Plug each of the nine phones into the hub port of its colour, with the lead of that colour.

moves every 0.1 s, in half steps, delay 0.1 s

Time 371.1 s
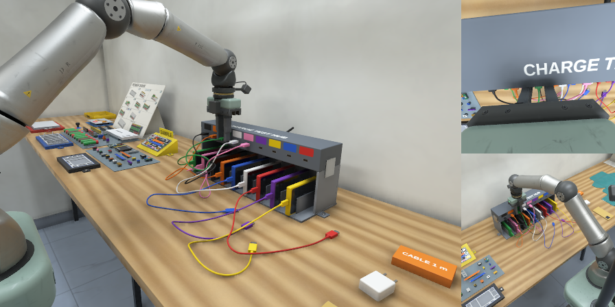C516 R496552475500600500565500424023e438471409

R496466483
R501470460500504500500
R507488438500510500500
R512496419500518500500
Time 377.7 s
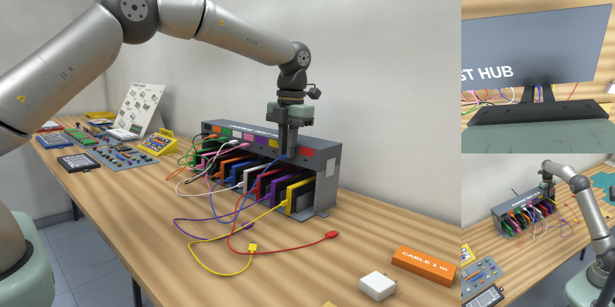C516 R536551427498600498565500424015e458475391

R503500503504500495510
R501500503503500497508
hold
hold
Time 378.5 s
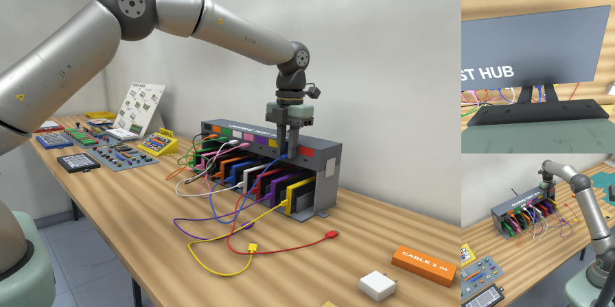C516 R536550427500600500565500424023e456473389

R469476464500498500500
R455492449500496500500
R443498435500496500500
R437498429500496500500
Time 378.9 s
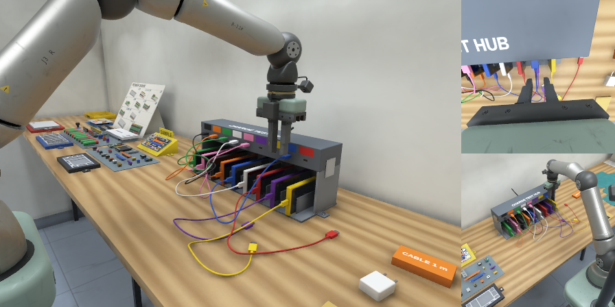C516 R529547419500600500567500425023e450466385

R437500429500494500500
R440498432
R452500445497496501500
R467500464
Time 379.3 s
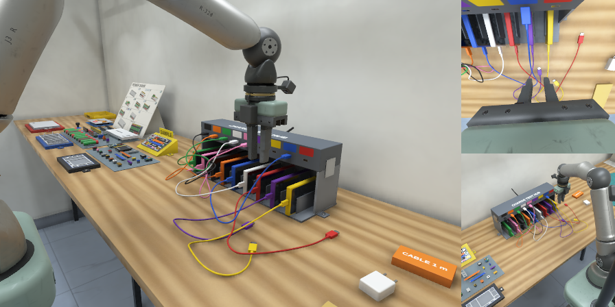C516 R515546403500600501569500428023e437455376

R483500483
hold
R501500498
hold
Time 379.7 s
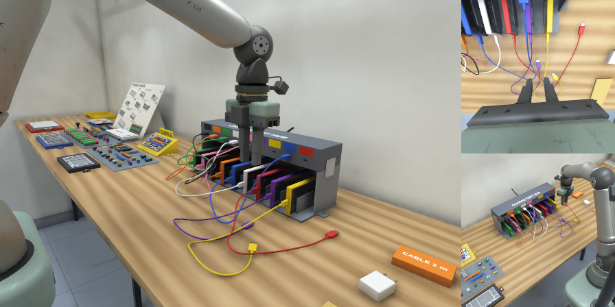C516 R512546400500600500570500428023e433452373

hold
hold
R499530497500500500477
R498564495
R498588493
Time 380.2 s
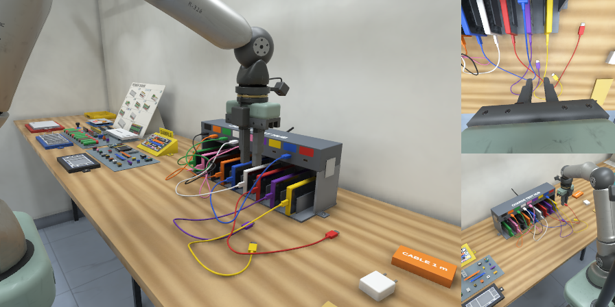C516 R512549400500600500570500428015e434453373

R497600492500498500500
R498604495
R498598499500500500523
R497574501
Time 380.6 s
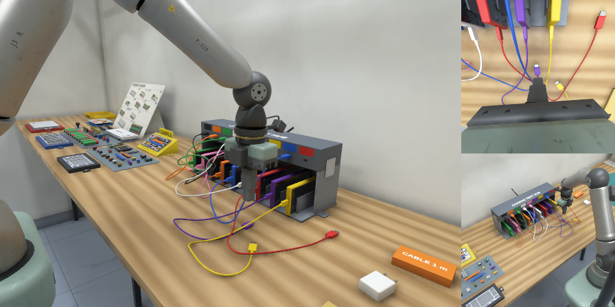C516 R512573398499600499570500429000e445460377

R497550503
R497524501
R499508502
R500506500
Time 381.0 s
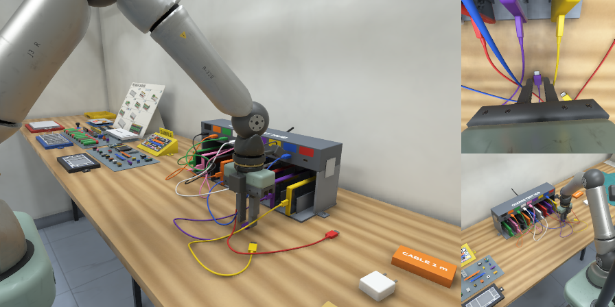C516 R511582398500600499570500429023e448462379

R500512500
hold
R500502500
R500500500501500498477
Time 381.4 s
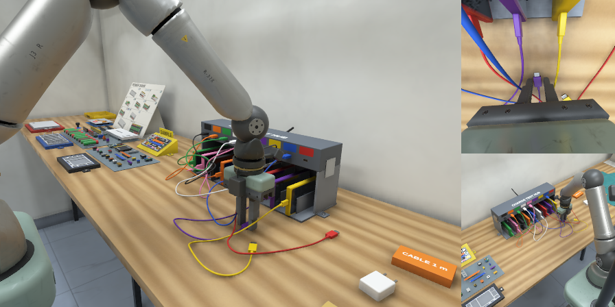C516 R511584398500600499570500429023e449463379

hold
hold
hold
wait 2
R500468500
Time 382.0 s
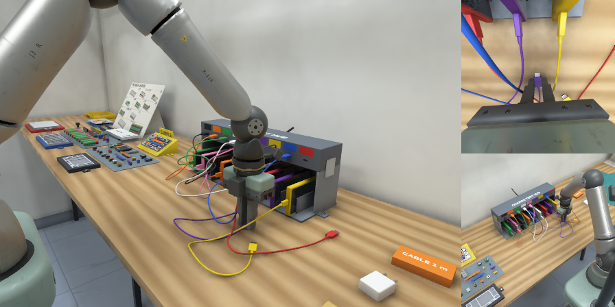C516 R511584398500600500570500429015e448463379

R500436500
R500410500
R500398500499502502500
R499392502499504502500
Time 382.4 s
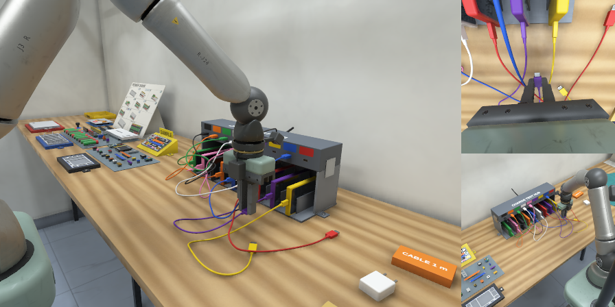C516 R511572398501600500570499429015e442458376

R500398506500504500500
R502420522500504500500
R504446545
R507474576499502502500
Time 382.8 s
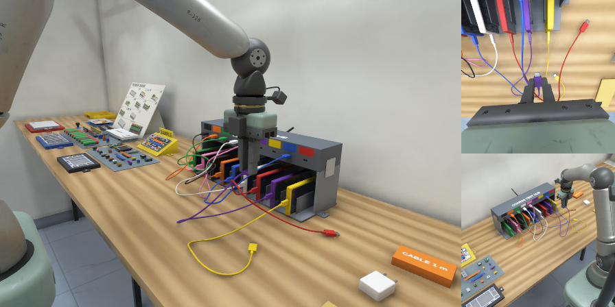C516 R511550401501600500568500427015e434453374

R508492597500504500500
R508502608500504500500
R509502611
R512504609502502501500
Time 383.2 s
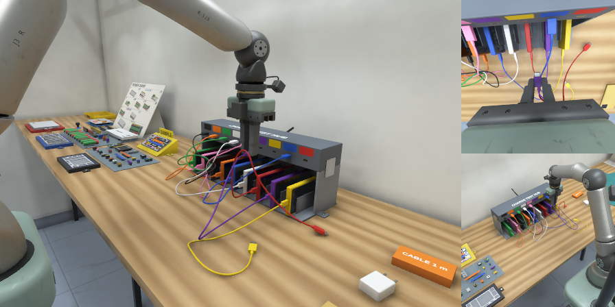C516 R513547420500600499566500425015e437457381

R511508600
R513518571501502498500
R516524542
R511518517
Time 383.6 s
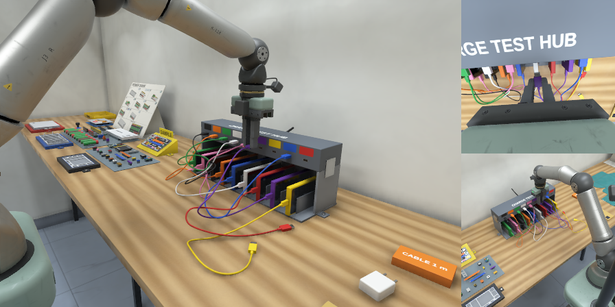C516 R515549441500600499565500424015e443464392

hold
hold
R500498500
hold
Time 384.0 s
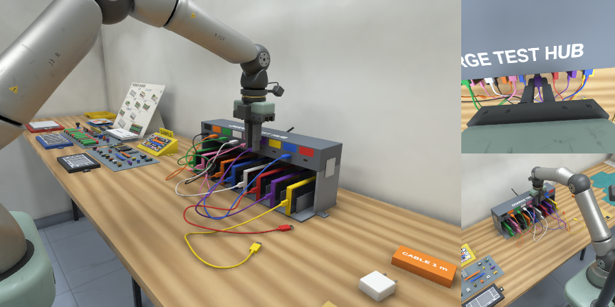C516 R516551443500600500565500424015e445466394

hold
hold
hold
hold
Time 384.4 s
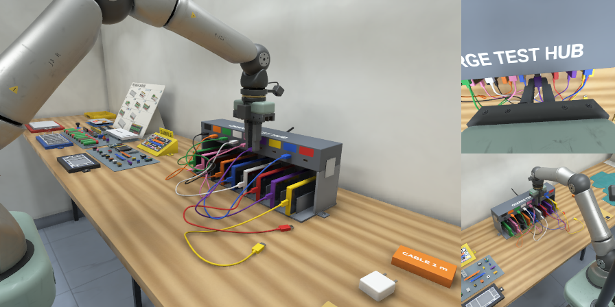C516 R516551443500600500565500424015e445466394

R505500504
R510500508
R512500509
R510500508
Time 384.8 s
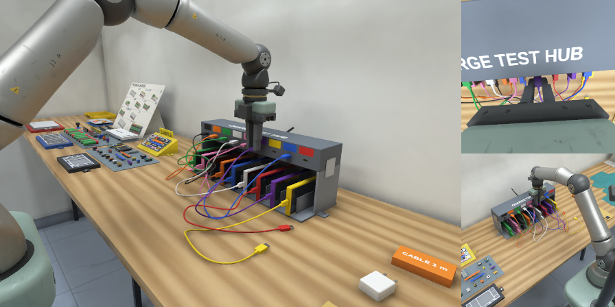C516 R517551444500600500565500424015e446467395

R510500508
R513500511
R517500513
R518500515
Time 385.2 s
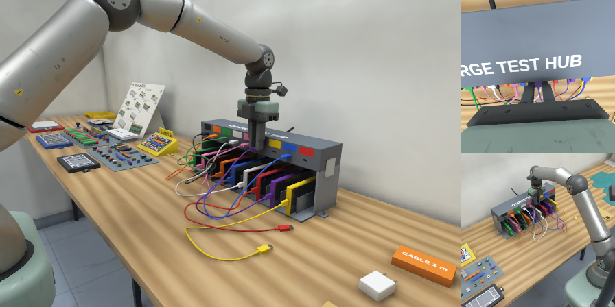C516 R519551445499600499565500424015e448470396

hold
hold
hold
hold
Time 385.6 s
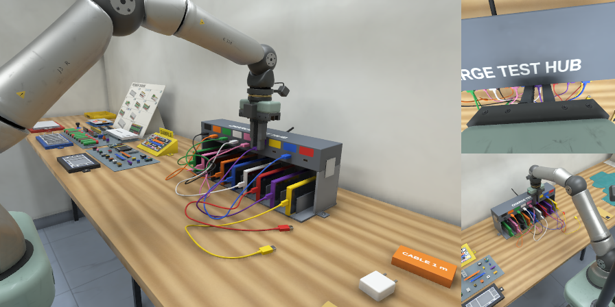C516 R520551446498600498565500424015e449471397

R506500507
R501500503503500497510
R499500502503500497508
R500500500
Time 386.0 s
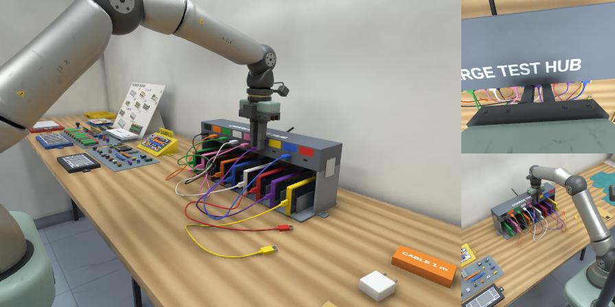C516 R520551446499600499565500424023e448471397

hold
hold
hold
R497484490
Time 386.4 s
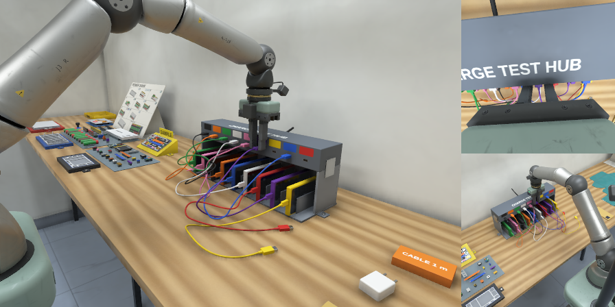C516 R520551446500600500565500424023e448470396

R498470478
R507476453500504500500
R518492430500508500500
R525500413500516500500
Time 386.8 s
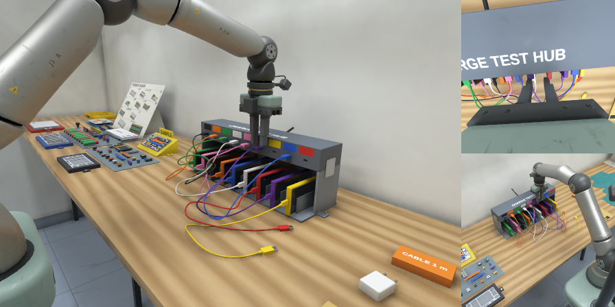C516 R521547439500600500563500423023e446467393

R526498403500524500500
R530500400499528502500
R529500402500528500500e503490475
R525502411500526500500
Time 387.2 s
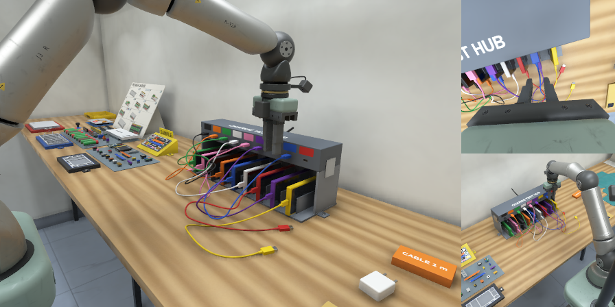C516 R527547418500600500548500412023e447464385

R520508424500522500500
R516532442498520499500
R511556461498522499500
R509578471500524500500
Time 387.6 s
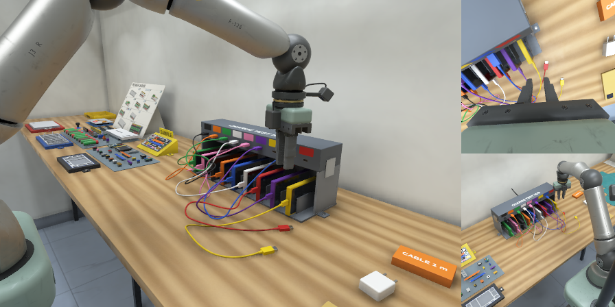C516 R531551403500600500533500405023e448463381

R509588471500524500500
R506574479500520500500
R503552486500516500500
R501526492
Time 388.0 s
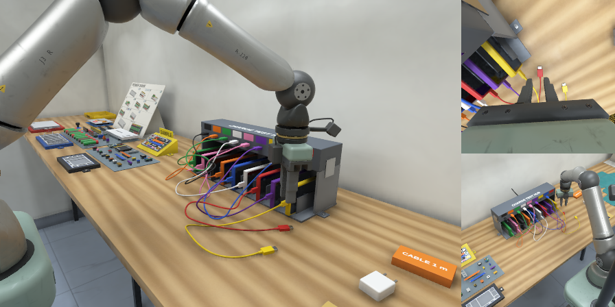C516 R533569397500600500515500401023e454468382

R501508496
hold
hold
R500500500500500500477
hold
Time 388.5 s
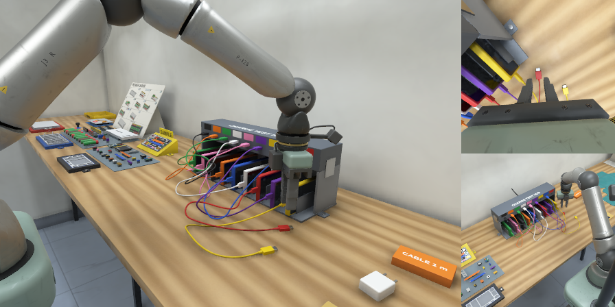C516 R533570397500600500514500401023e455469382

hold
hold
R498500499501500498500
R496500500501500485500
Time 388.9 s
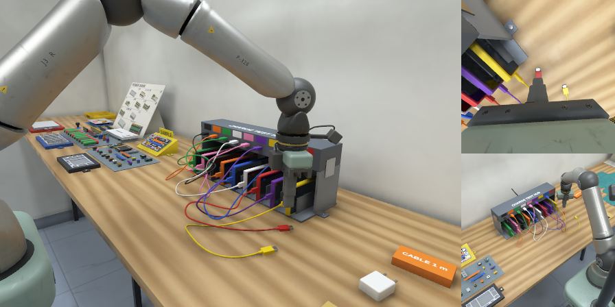C516 R533570397500600500514500401000e455469382

R492500499504498474500
R488500498505498470500
R488502498505500470500
R488504498503500469500
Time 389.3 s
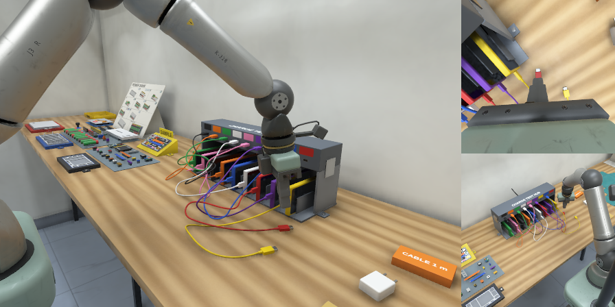C516 R531570396519598503515500401000e448463381

R490506498504498467500
R498510499506498468500
R504514501505498470500
R504524501504500474500
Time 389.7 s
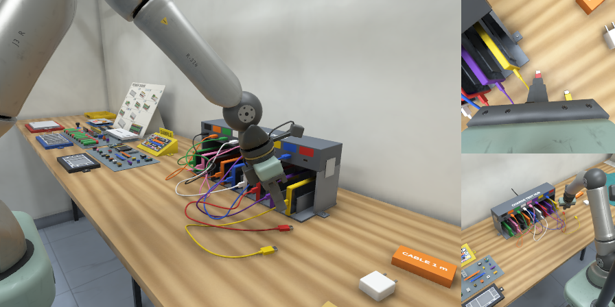C516 R530572396541591507516500401000e441458379

R504532501503500480523
R504536501502500490500
R503532499
R500520500
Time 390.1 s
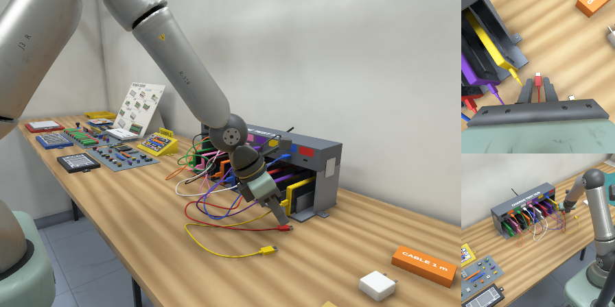C516 R531579396552585509516500401023e443459380

hold
R500510500
R500516500500498500477
R500512500
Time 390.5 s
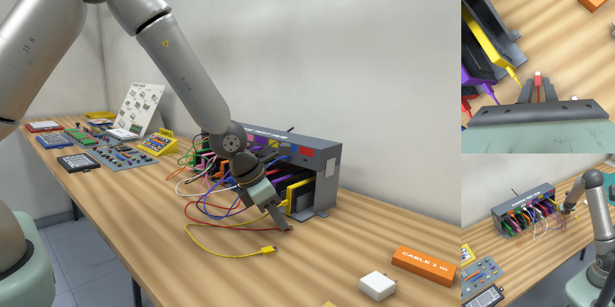C516 R531582396552585509516500401023e445461380

hold
hold
hold
hold
R499478502
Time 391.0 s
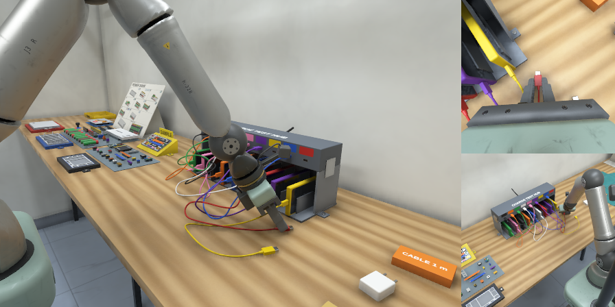C516 R531582396552585509517500401015e446461380

R499452502500496500500
R499426502500484500500
R501416503500472500500
R501412503500468500500
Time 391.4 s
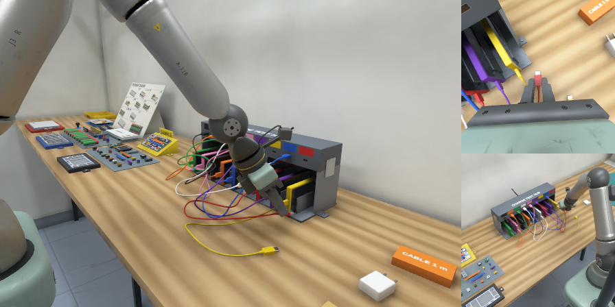C516 R531571397551585513525500403015e441457375

R498414506500468500500
R501416509500468500500
R504424512500468500500
R515444529502472501500
